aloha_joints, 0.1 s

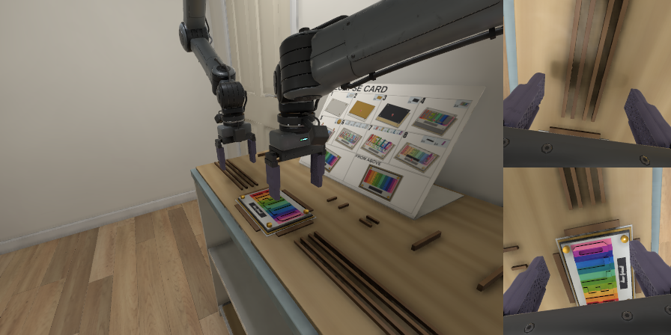R joints -3 41 -102 119 44 -74 -23, 0 -117 112, 0 1 -100, -98 19 0, 94. L joints 15 51 -105 116 -7 -63 6, 44 187 72, 0 0 -100, 99 -17 0, 94. Torso joints 757. Base. Camera -324 -443 348, 51 77 -38, 81 -58 -8
[0.269, 0.894, -1.839, 2.027, -0.129, -1.099, 0.110, 1.00, -0.060, 0.722, -1.775, 2.076, 0.765, -1.290, -0.404, 1.00, 0.757, 0.000, 0.000, 0.000]

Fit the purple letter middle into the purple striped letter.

done
